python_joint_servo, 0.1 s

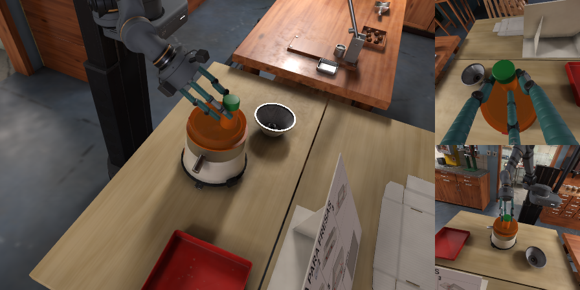R joints 91 -53 27 124 85 44 -3, 509 -288 242, 72 21 -66, 56 -74 38, 54. Torso joints 807. Camera 738 -919 835, -24 63 -74, 90 42 7
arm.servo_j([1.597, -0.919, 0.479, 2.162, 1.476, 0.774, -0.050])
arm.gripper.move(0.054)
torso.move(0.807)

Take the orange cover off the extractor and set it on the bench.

arm.servo_j([1.597, -0.916, 0.473, 2.162, 1.470, 0.778, -0.045])
arm.gripper.move(0.045)
